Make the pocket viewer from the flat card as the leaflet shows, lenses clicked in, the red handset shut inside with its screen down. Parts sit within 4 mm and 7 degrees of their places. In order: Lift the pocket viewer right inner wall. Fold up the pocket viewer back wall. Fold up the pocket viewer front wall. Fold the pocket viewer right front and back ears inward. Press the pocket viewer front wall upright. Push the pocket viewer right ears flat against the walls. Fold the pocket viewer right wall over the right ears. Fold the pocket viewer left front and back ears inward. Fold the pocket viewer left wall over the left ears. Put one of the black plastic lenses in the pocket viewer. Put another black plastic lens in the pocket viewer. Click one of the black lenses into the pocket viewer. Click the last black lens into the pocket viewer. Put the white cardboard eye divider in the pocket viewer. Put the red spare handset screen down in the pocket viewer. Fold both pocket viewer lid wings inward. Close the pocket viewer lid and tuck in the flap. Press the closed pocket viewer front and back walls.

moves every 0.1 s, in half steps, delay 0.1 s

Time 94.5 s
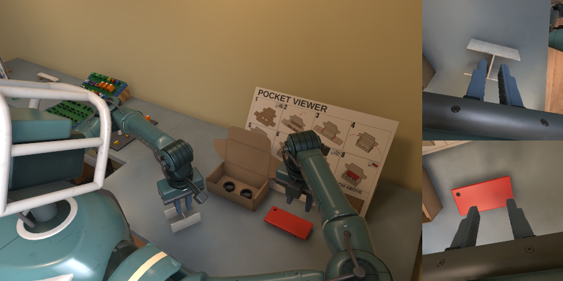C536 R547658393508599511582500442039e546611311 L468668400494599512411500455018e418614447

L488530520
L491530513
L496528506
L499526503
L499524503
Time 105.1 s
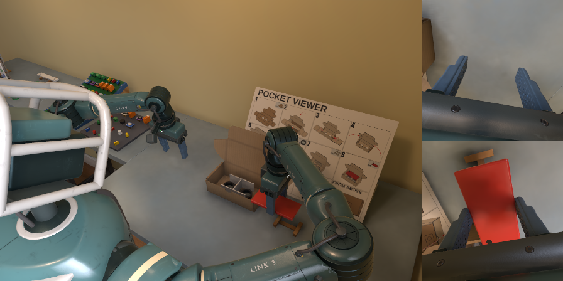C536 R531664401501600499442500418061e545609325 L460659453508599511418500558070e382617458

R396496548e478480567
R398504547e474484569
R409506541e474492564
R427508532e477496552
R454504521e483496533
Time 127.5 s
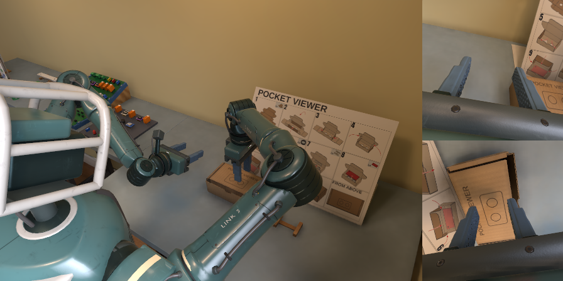C536 R512659424501600500443500418042e529593352 L475652448557529577580502440060e398593448

R500500500500500500540
R500500500500500500540
R500500500500500500540
R500500500500500500540
R500500500500500500540
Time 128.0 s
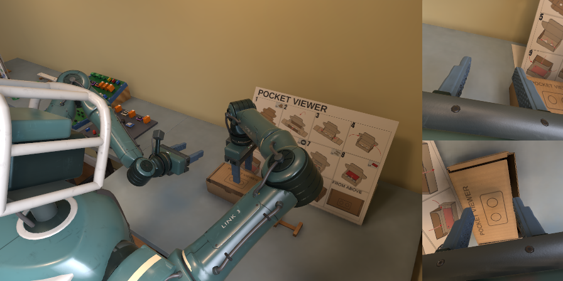C536 R512659424500600500443500418065e529593351 L475652448557529577580502440060e398593448

R500500500500500500540
hold
hold
hold
hold
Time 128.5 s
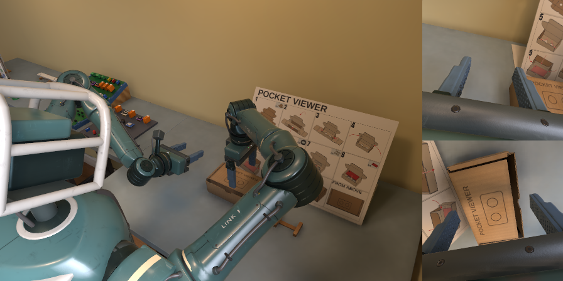C536 R512659424500600500443500418105e529593351 L475652448557529577580502440060e398593448

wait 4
R500502500
R500512504
R500522509
R500526509500502500500
R500526509
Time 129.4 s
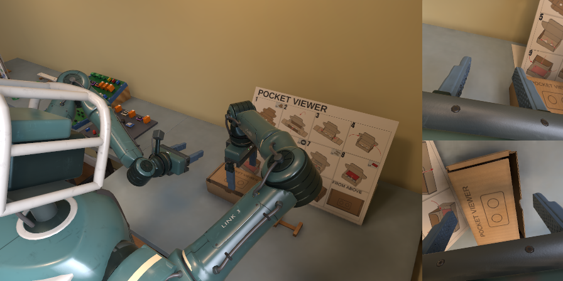C536 R512661425500600500443500418109e529594353 L475652448557529577580502440060e398593448

R499528507
R500532504
R500534500
R500532500
R500518500
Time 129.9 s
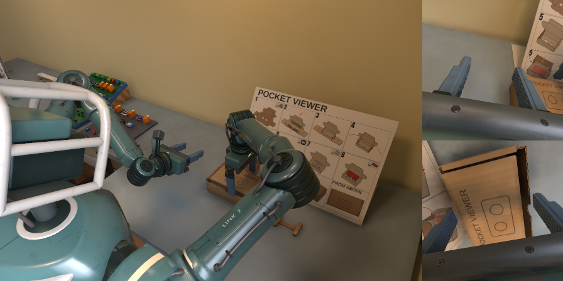C536 R512669427500600500442500419109e529598355 L475652448557529577580502440060e398593448

hold
hold
R500500500
R500500500500500500482
R501500502
hold
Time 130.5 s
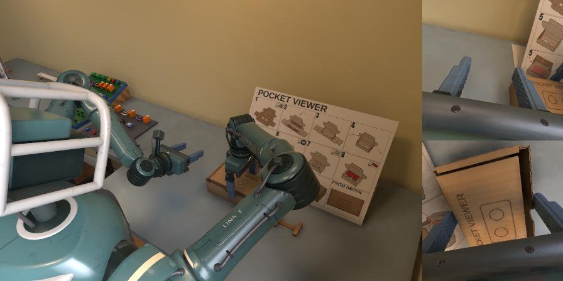C536 R512672427500600500442500419105e529599355 L475652448557529577580502440060e398593448

R501500502
hold
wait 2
R500500500500500500517
hold
hold
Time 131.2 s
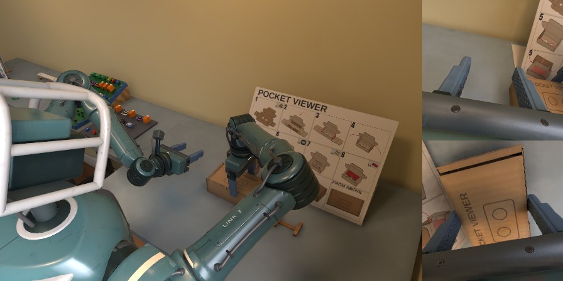C536 R512671427500600500442500419097e529599355 L475652448557529577580502440060e398593448

hold
hold
hold
R500492500
R500478500
R500462500
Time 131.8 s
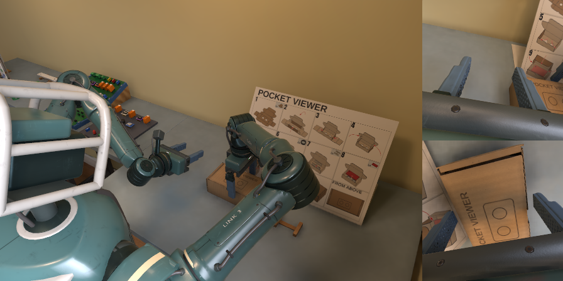C536 R512670427500600500442500419110e529599355 L475652448557529577580502440060e398593448

R500452500
R500450500
R500456500
R500470500
hold
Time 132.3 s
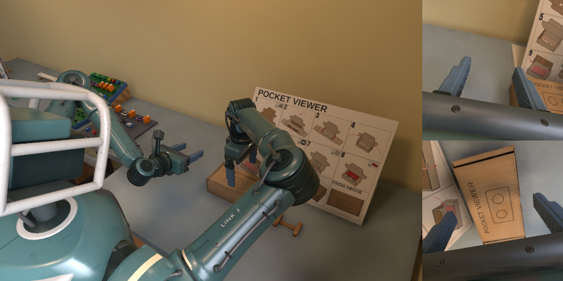C536 R512658427500600500442500419110e528594353 L475652448557529577580502440060e398593448

R500498500
hold
hold
R503492483e504486485
R509480464
R513470446
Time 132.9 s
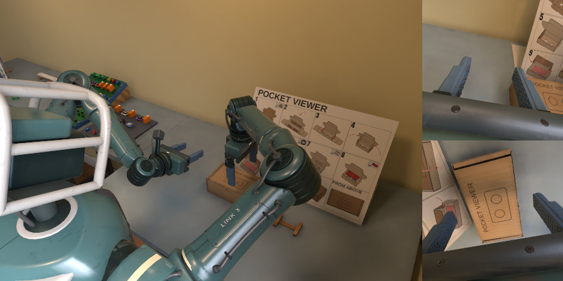C536 R513657424501600500442500419110e528593352 L475652448557529577580502440060e398593448

R513466437
R511468443
R509476455
R505488475
hold
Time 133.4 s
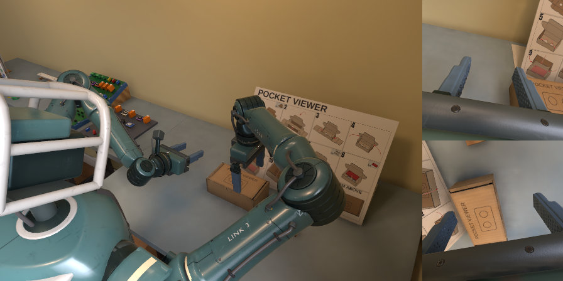C536 R516649410501600501442501419110e534588337 L475652448557529577580502440060e399593448

hold
hold
hold
hold
hold
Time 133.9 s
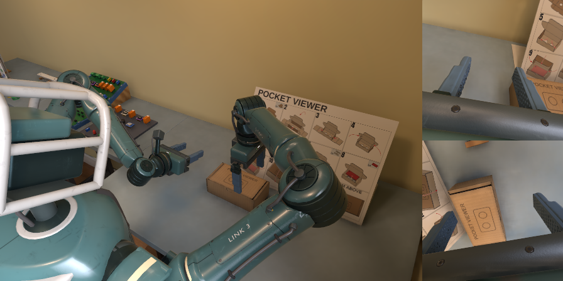C536 R516649410500600500442500419110e534588337 L475652448557529577580502440060e399593448

hold
hold
hold
hold
hold
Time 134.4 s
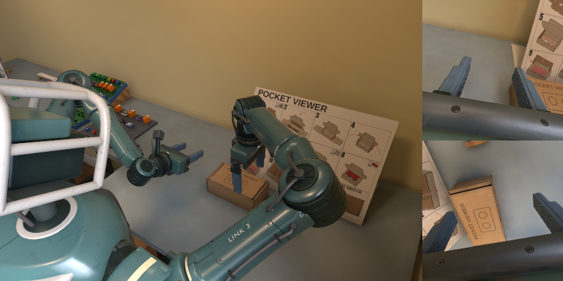C536 R516649410500600500442500419110e534588337 L475652448557529577580502440060e399593448

done
